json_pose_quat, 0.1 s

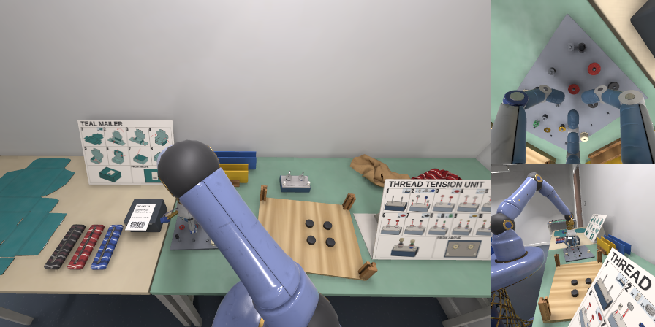R 499 176 52, -1 -1 -100, 99 -10 -1, 29, tips 0 -22 133, 19 11 133, -19 11 132. Base. Camera 18 126 789, 69 -22 -69, -31 -95 0
{"arm": {"position": [0.499, 0.176, 0.052], "rotation": [0.000, 0.742, 0.670, -0.005], "gripper": 0.029, "thumb": [0.000, -0.022, 0.133], "index": [0.019, 0.011, 0.133], "middle": [-0.019, 0.011, 0.132]}, "base": [0.000, 0.000, 0.000]}

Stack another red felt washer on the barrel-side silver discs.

{"arm": {"position": [0.499, 0.176, 0.042], "middle": [-0.019, 0.012, 0.133]}}
